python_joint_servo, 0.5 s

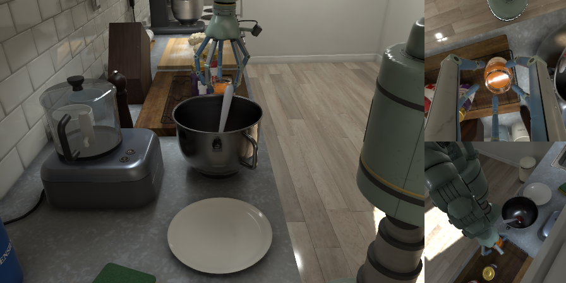R joints -27 16 9 20 -15 16 -42, 527 162 138, 6 2 -100, 40 91 4, 85, tips 0 -49 191, 46 -15 191, 28 39 191, -28 39 191, -46 -15 191. Torso joints 304. Camera -150 862 507, 62 -60 -50, -71 -71 -2
arm.servo_j([-0.471, 0.276, 0.149, 0.347, -0.265, 0.285, -0.742])
arm.gripper.move(0.085)
arm.move_thumb(0.000, -0.049, 0.191)
arm.move_index(0.046, -0.015, 0.191)
arm.move_middle(0.028, 0.039, 0.191)
arm.move_ring(-0.028, 0.039, 0.191)
arm.move_little(-0.046, -0.015, 0.191)
torso.move(0.304)

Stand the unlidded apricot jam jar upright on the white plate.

arm.servo_j([-0.463, 0.299, 0.149, 0.354, -0.267, 0.250, -0.742])
arm.gripper.move(0.090)
arm.move_thumb(0.000, -0.052, 0.192)
arm.move_index(0.049, -0.015, 0.191)
arm.move_middle(0.030, 0.041, 0.191)
arm.move_ring(-0.030, 0.041, 0.191)
arm.move_little(-0.049, -0.015, 0.191)
